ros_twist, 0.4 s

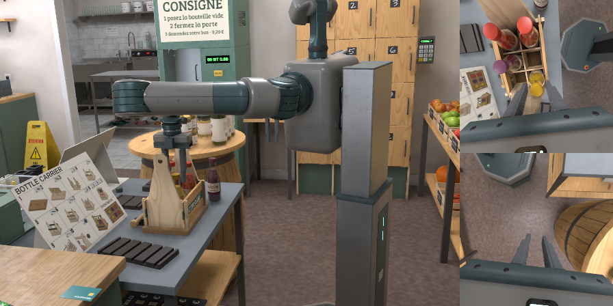R 491 -491 154, 0 0 -100, 98 20 0, 30. L 482 263 195, 1 0 -100, -95 -32 -1, 48. Base. Camera -540 1442 724, 53 -80 -28, -84 -54 -5

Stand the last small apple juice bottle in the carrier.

right_twist: {linear: {x: 0.000, y: 0.000, z: 0.000}, angular: {x: 0.00, y: 0.00, z: 0.00}}
right_gripper: {position: 0.030}
left_twist: {linear: {x: 0.032, y: -0.040, z: 0.123}, angular: {x: 0.00, y: 0.00, z: 0.00}}
left_gripper: {position: 0.073}
cmd_vel: {linear: {x: 0.000, y: 0.000}, angular: {z: 0.000}}
